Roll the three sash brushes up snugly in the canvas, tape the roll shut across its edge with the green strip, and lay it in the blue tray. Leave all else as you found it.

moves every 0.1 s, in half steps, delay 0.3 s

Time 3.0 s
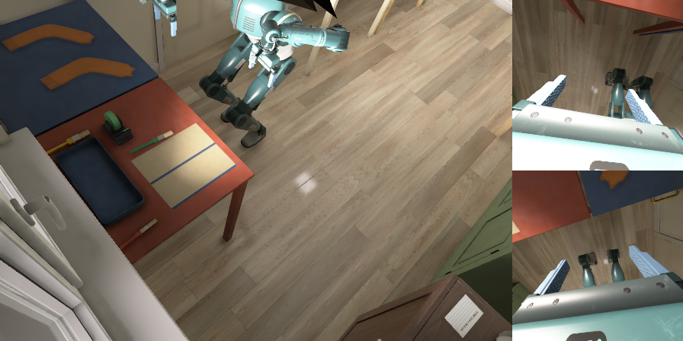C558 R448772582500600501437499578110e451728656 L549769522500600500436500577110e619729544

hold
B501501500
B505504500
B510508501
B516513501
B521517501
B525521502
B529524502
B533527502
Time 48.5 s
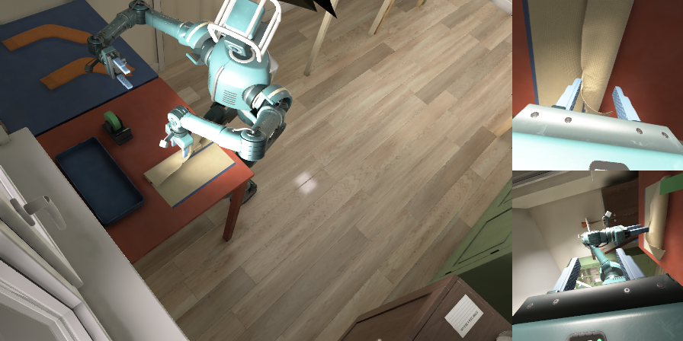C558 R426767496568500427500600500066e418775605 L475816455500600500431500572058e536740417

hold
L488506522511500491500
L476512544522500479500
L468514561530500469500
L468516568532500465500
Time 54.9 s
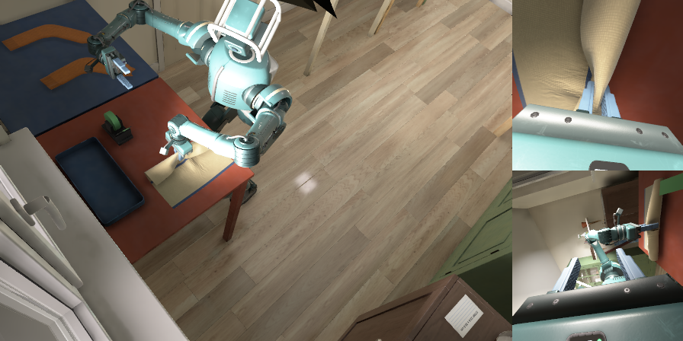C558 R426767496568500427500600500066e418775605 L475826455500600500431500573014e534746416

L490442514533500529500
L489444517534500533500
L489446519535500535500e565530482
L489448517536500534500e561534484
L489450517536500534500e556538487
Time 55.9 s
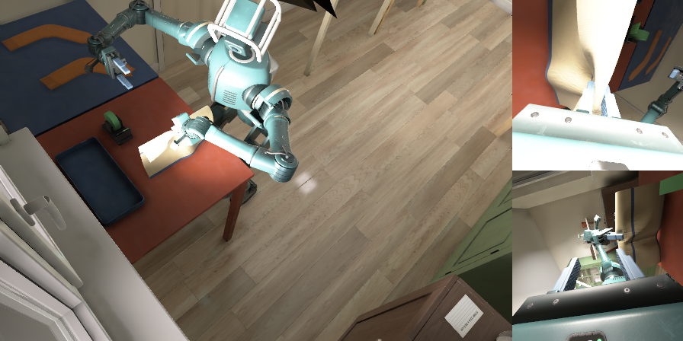C558 R426767496568500427500600500066e418775605 L470791463453574549449432553014e565754408

R522500479 L493448512536502534500
R541500457 L493448512535502532500
R555500438e482514457 L497450509535500532500
R565500431e481532448 L498452508531500530500
R567500430e481540438 L497464507523500524500
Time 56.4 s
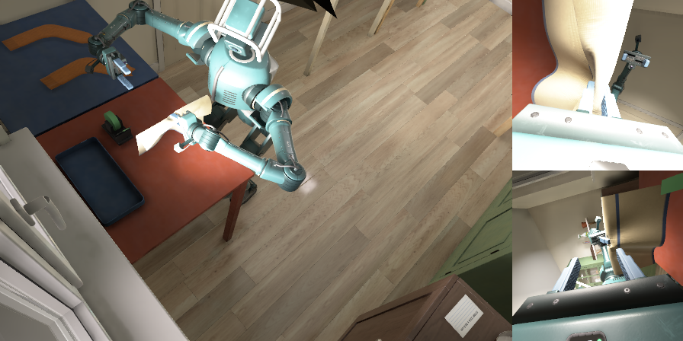C558 R428767494568500427500600500066e417775604 L468777467436535568476406526014e574767407

R562500433e485540436 L499476506515500516500
R558500436 L499488503510500508500
R556500440
R555500442
R553500446
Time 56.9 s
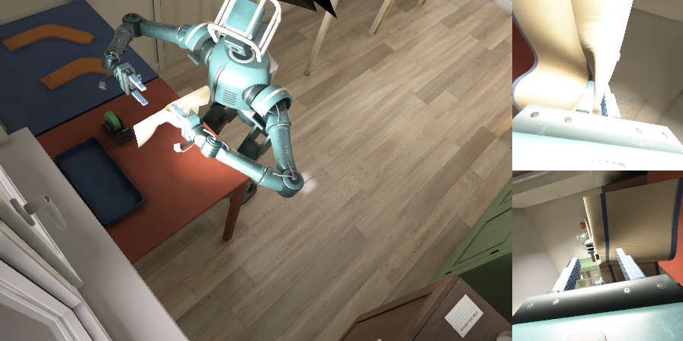C558 R444767476568500427500600500066e412783589 L467766469431502573499400502014e576779407

R543500455
R530500466
R525500472
R522500476500500500460
R513500484500500500460
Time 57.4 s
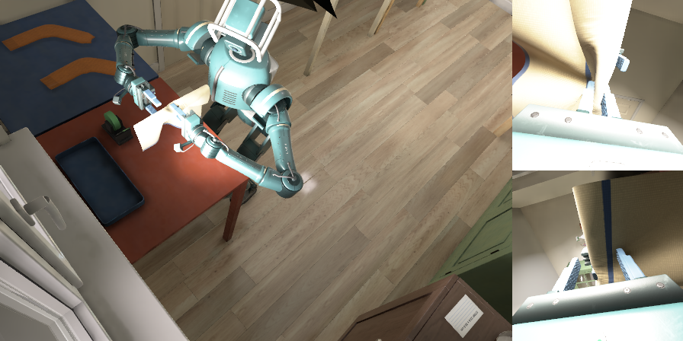C558 R458767461568500427500600500066e410784573 L467766469431500573500400500014e575780407

R504500495500500500460
R500500500500500500460
R500500500500500500460
R500500500500500500462
hold
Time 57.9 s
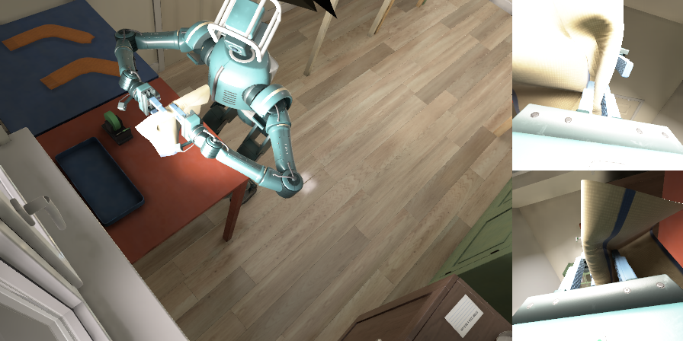C558 R463767456568500427500600500047e409784567 L467766469431500573500400500014e575780407

hold
hold
hold
hold
hold
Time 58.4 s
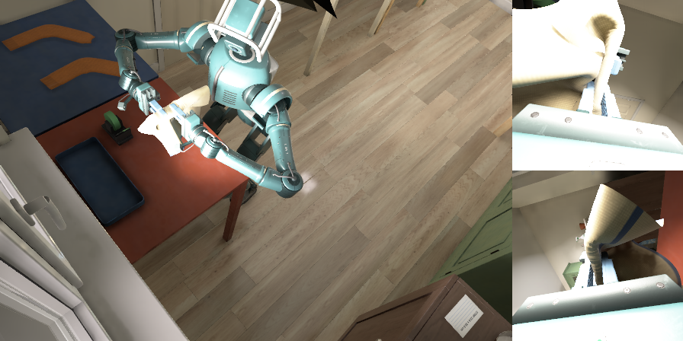C558 R463767456568500427500600500016e409784567 L467766469431500573500400500014e575780407

hold
hold
hold
hold
hold
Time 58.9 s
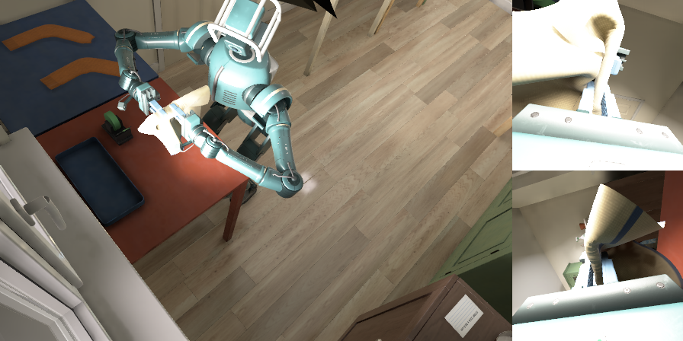C558 R463767456568500427500600500016e409784567 L467766469431500573500400500014e575780407

hold
hold
hold
hold
L500498500500500500522
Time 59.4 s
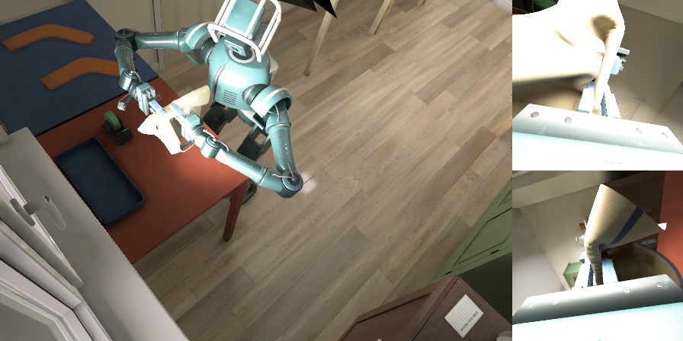C558 R463767456568500427500600500016e409784567 L467766469431500573500400500014e575780407

hold
hold
L500502500
hold
hold
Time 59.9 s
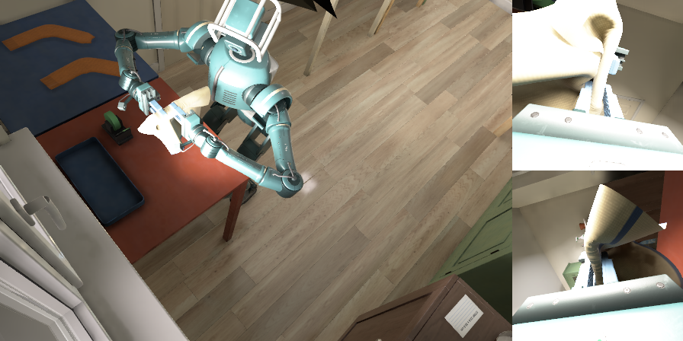C558 R463767456568500427500600500016e409784567 L467766469431500573499400500025e575780407

L509500492
L527500473
L544500450
L553500432500500500503
R500500500505502504500 L550500419498500501509
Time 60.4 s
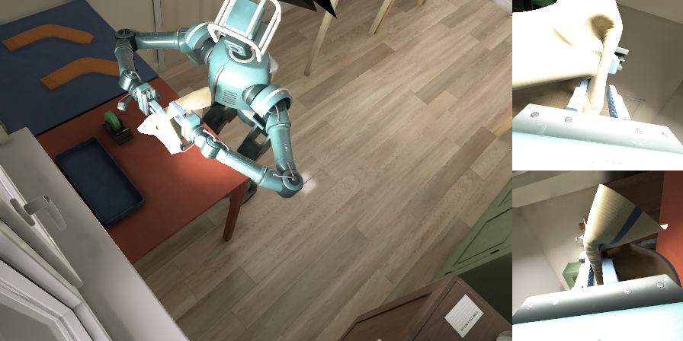C558 R463767456568500427500600500016e409784567 L467766468431500573499400500036e576780407

R502502499517502511500 L539500410
R502504499528504520500 L530500407501500502506
R500508500539508530500 L528500403e516494506
R498510501549512535500e511370491 L528500403500500500507e507490503
R498510501555514533500e523368480 L527498406
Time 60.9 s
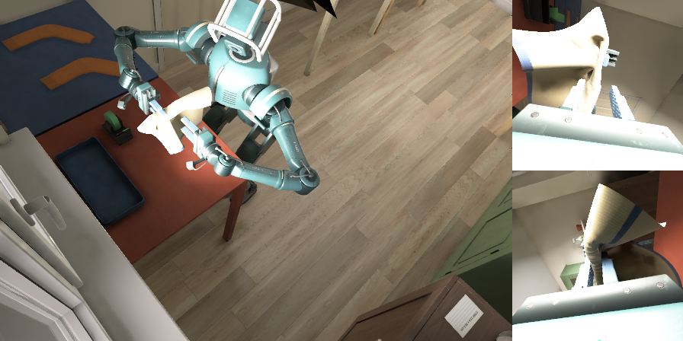C558 R463767456567506426496600505016e409779567 L480766449431500572500400501045e592780412

R495508503561522527500e535372470 L526500404500500500506
R493506504567532518500e547380462 L527498406
R493506504571544511500 L525498414500500500503
R496506505573554502500 L518500433
R497504507568564498500 L511500455
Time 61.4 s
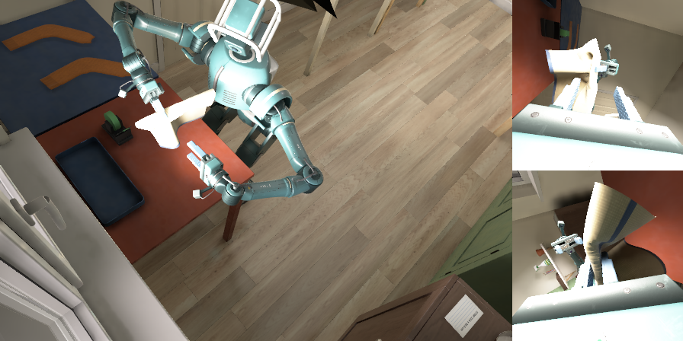C558 R462770456550556434473582550016e413746564 L487766423431500572500400500064e594779412

R497504507560570497500 L505500478
R497502507553572497500e566444452
R499502506546574494500
R499500503537576490500
R499500503528576489500e540478477
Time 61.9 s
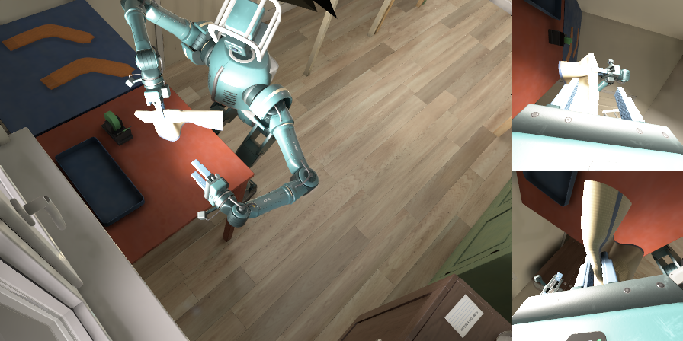C558 R461771458521591465512533594016e430722550 L492766407431500572500400500067e590780411

R499500503522576486500
R503500501516576480500
R502498499509574473500e507492507
R503498498506574465500
R503496498503574457500
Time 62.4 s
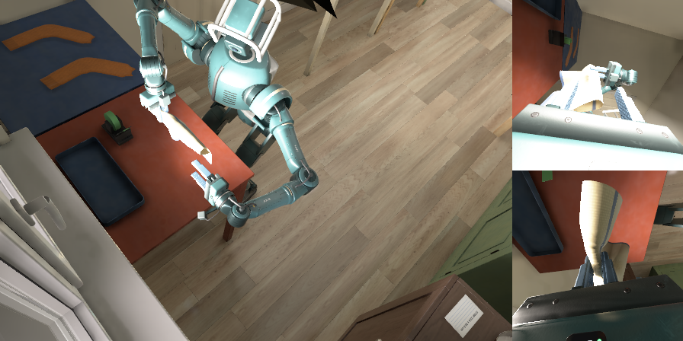C558 R460772459513598486574499568016e442714541 L492766407431500572500400500067e590779411

R505496497500572450500
R505496497501570442500
R506494494498566435500e455522548
R506492494495560429500
R504492495489548428500
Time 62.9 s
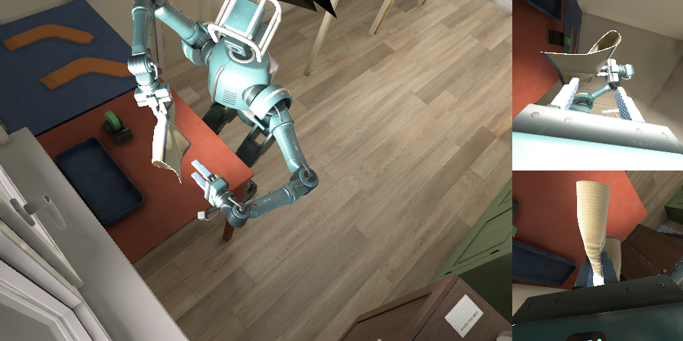C558 R461771458535591476594465505016e439714546 L492766407431500572500400500067e590780411

R504490495481536431500
R501490494472526439500
R501488494465518446500 L492500510
R501488497463514450500 L472500530
R497490499465510458500 L452500551
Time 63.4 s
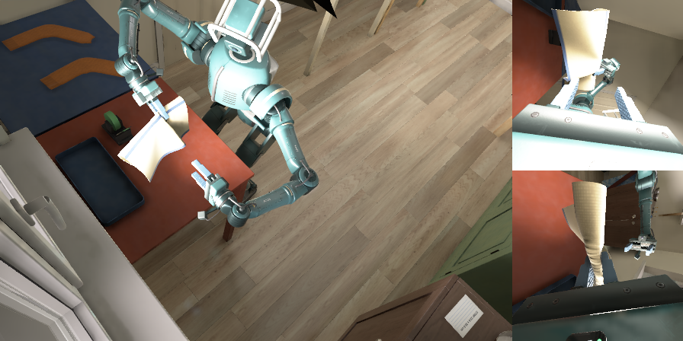C558 R463769457564554445547416471016e424726561 L492766407431500572500400500067e590780411

R496492501472508468500 L436500566
R498494501481504479500 L428500573e467506490
R500498500491502489500 L428500576e462504489
L431500574e457506490
L433500570e453506490
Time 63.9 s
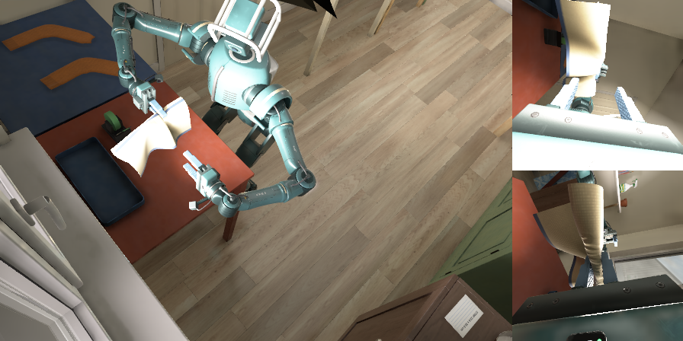C558 R463767456568506427504400496016e410757569 L482766417431500572500400500067e586781410

L437500565
L439500564e446516494
L444500560e443518497
L450500552
L457500545
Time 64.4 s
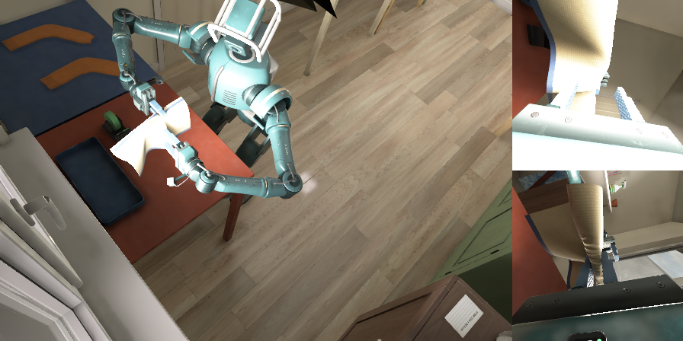C558 R463767456568500427499400500016e409761569 L463766437431500572500400500067e574783407

L466500536
L476500525
hold
hold
hold
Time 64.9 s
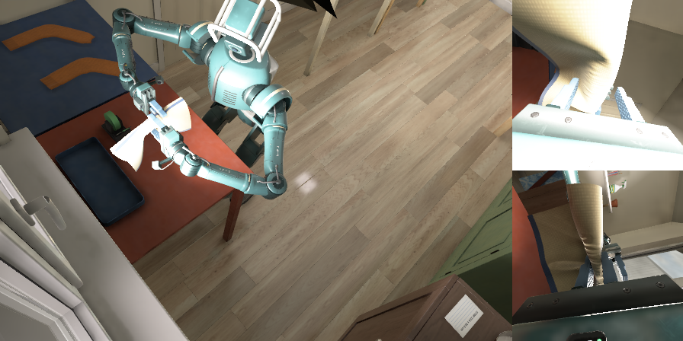C558 R463767456568500427499400500016e409761569 L451766450431500572500400500067e561785407

hold
hold
hold
hold
L498500501500500500460
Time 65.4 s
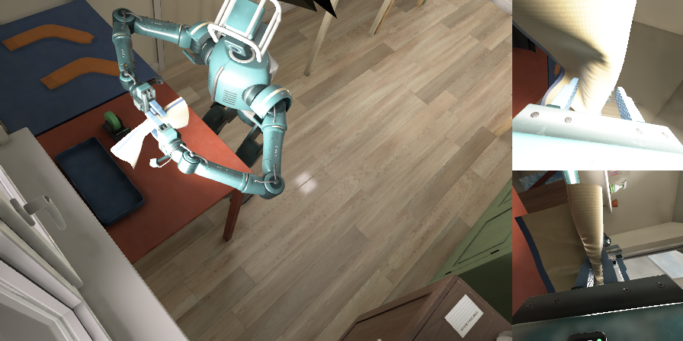C558 R463767456568500427500400500016e409761569 L449766452431500572500400500067e560785407

L498500501500500500460
L500500500500500500460
L500498500500500500460
L500498500500500500460
L501500502500500500490
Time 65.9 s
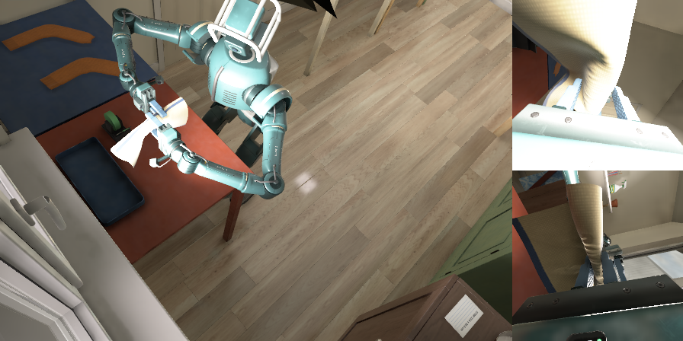C558 R463767456568500427500400500016e409761569 L449766452431500572500400500053e560785407

L500500500500500500490
L500500500500500500490
L500500500500500500490
L500498500500500500490
L500498500500500500491
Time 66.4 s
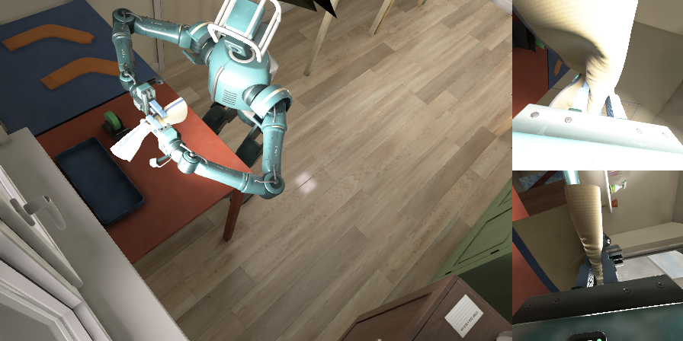C558 R463767456568500427500400500016e409761569 L449766452431500572500400500024e560785407

L500496500501500502492
L500496500501500502492
L500498500500500500492
hold
hold
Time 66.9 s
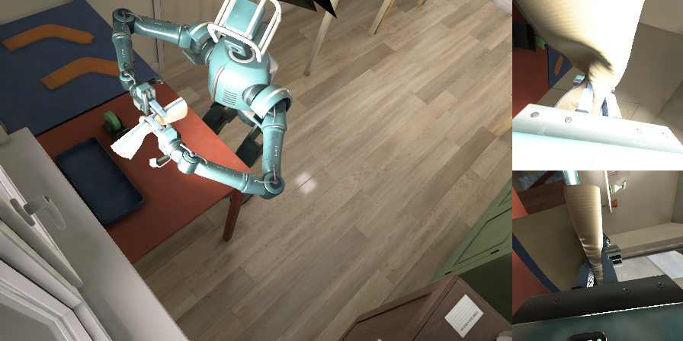C558 R463766456568499427500400501016e409761569 L449766452431500572500400500016e560785407

hold
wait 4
R500502500501500502520
hold
R500502500502500499500
L500500500
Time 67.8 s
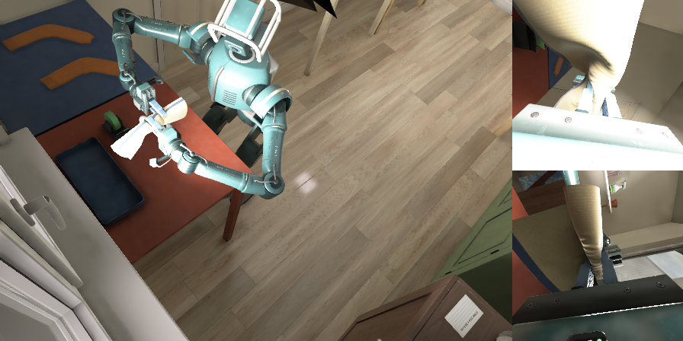C558 R463766456568499427500400501016e409761569 L449766452431500572500400501016e560785407

R494500509
R474500529
R452500551501500502500e505490559
R439502564503500505500e511480572
R437506560509500511500 L503500498498500497500
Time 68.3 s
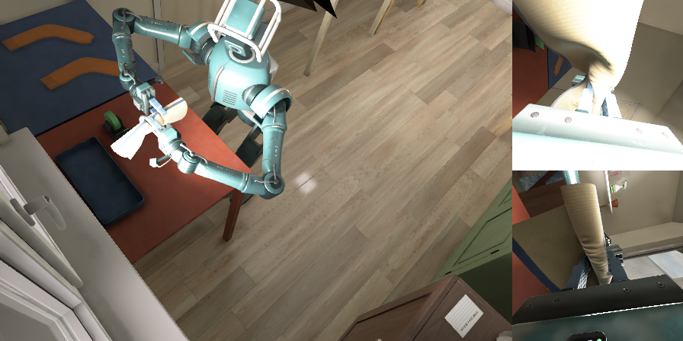C558 R462767456568500427500400500036e409761570 L449766452431500572500400500016e560785407

R450512540519500518500 L511504491490498488500
R464514519526500526500 L520506480479496475500
R474516505530500531500 L531506468469494463500
R477520498532500531500e508462490 L538508459463490455500e528408499
R478522495535500535500e521428470 L540510455462486449500
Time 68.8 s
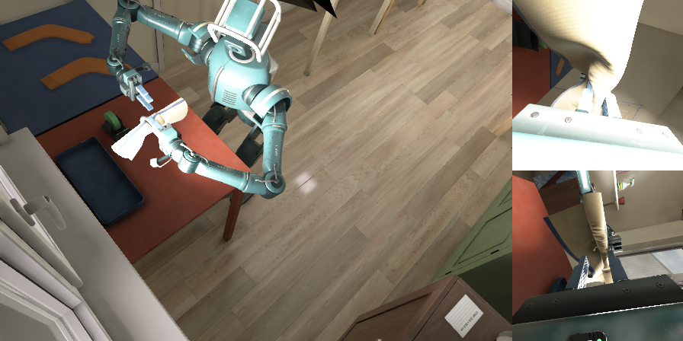C558 R448768470567511427508401492036e412755585 L450766451431505572496400504016e561783406

R478522493536500536497e532406458 L543510453467480443500
R481518493536500536500e536414453 L547508451476470437500
R481520493537500535500e530438447 L547508451484458432500
R482518490537500535500e527452442 L543506453493448428500
R482518488536500536500e531456437 L543504455497438430500
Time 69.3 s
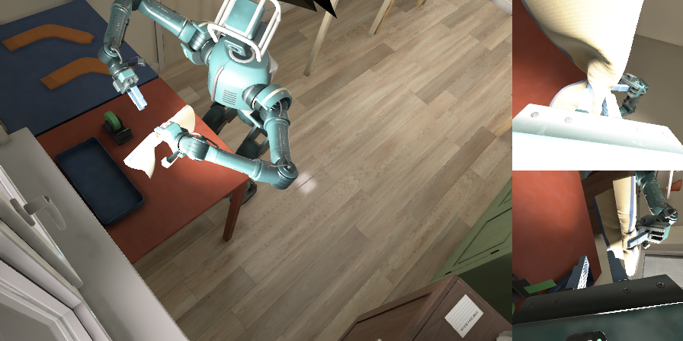C558 R441773470558552437537414463035e417737580 L460769440437555555453417530016e567761406

R483518489536500536500e533458433 L540504459499432436500
R485516491537500535500e532468429 L536504464500428445500
R483516489537500535500e531476427 L531502468503426453500
R483516489536498536500e532484424 L527502473505424461500
R483514489536498536500e538486423 L524500477508424468500
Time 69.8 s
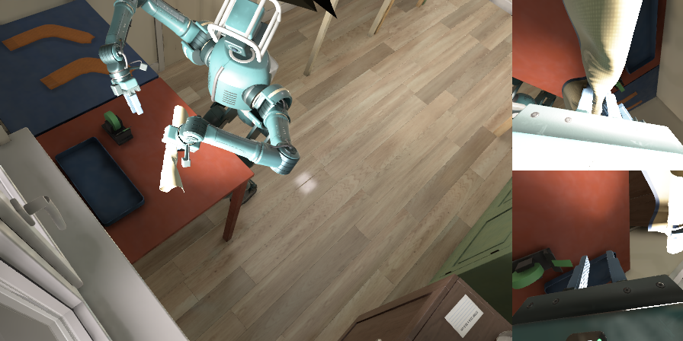C558 R436779468534586462560449439033e426723564 L472770427466591525406466496016e563743411

R482514490537500535497e541494421 L520500482512424475500
R483516492537500535500e538504420 L516500487518426484500
R483516492536500534500e532514424 L511500491525424486500
R486514493531500530500 L507498496532424491500
R487520492525498524500 L503498498541426493500
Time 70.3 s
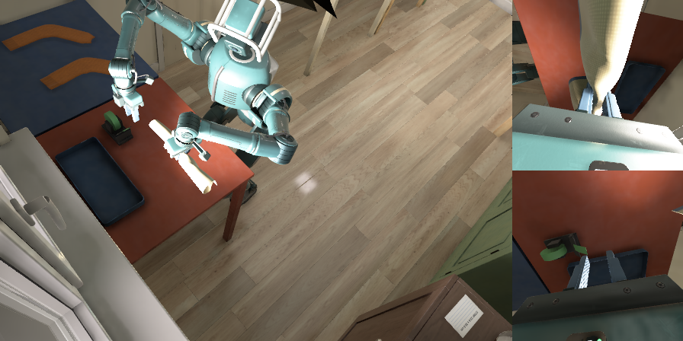C558 R431782465503600495571495429032e435719543 L480771420487598515426500432016e560736414

R491534497519498518500e511524459 L501496502550428496500
R493540497512500511500e495528474 L498496504557430496500
R497526499e493518490 L494494506564432496500
L494492506571438499500
L496492505573450505500
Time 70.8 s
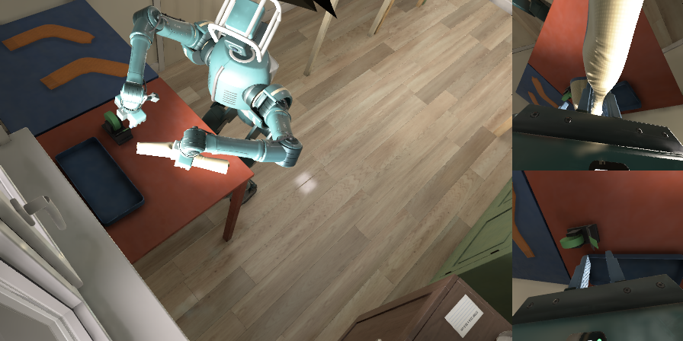C558 R428788464478595522568531434030e442724526 L481770419479591535487533407016e565739413

L495490503568462513500
L495490503563472523500
L497488502556480530500
R500500500 L497490499553486534500e539550501
L499490498546490534500e527540501
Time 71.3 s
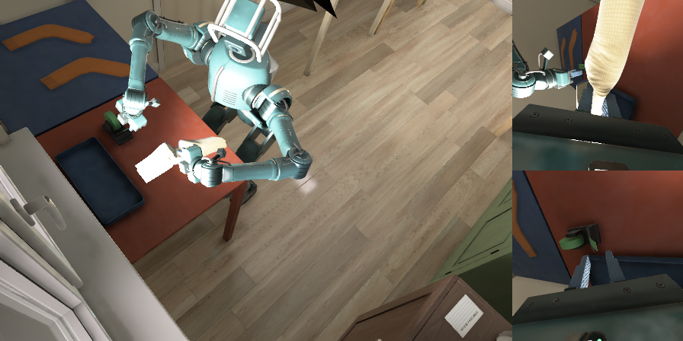C558 R427791463476594524567534434030e442726524 L480769420450556566526583450016e577751410

L499492498535492525500
L500494500523494516500
L500496500511498510500
L500498500
hold
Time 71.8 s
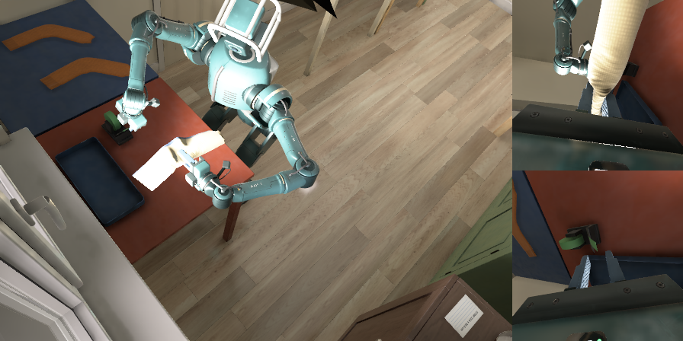C558 R427791463476594524567534434030e441726524 L479766420432506573504600495016e586764410

hold
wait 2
R493522507
R485542514500502500497
R484548515e473520510
R487542513500502500496e471526510
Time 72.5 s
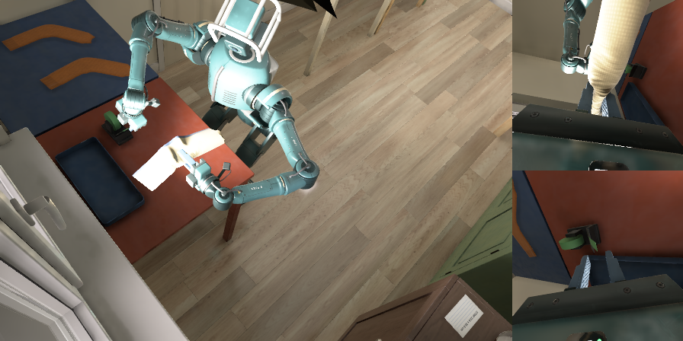C558 R427791463476594524567534434030e441726524 L479766420431500572500600500016e587765410

R489538512e476522506
R489534509
R494522506
hold
hold
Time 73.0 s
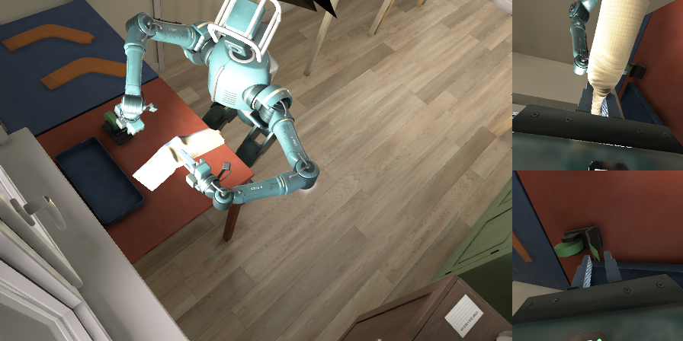C558 R424803467476594524566534433024e435731526 L479766420431500572500600500016e587765410

R500500500500500500476
hold
hold
hold
hold
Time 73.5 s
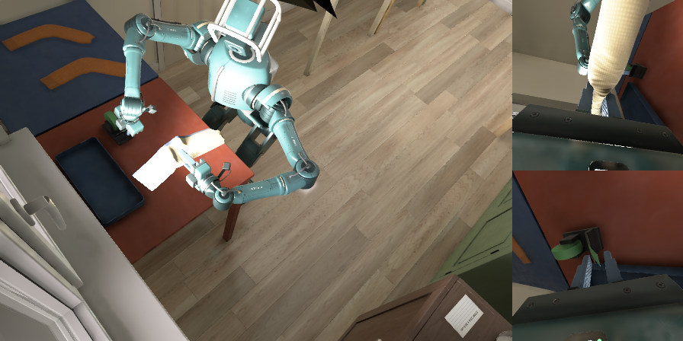C558 R423805468476594524566534433020e434732527 L479766420431500572500600500016e587765410

hold
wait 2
R491498508494498494500
R482496516488498489500
R476494523484500487500
R478494521483500485500
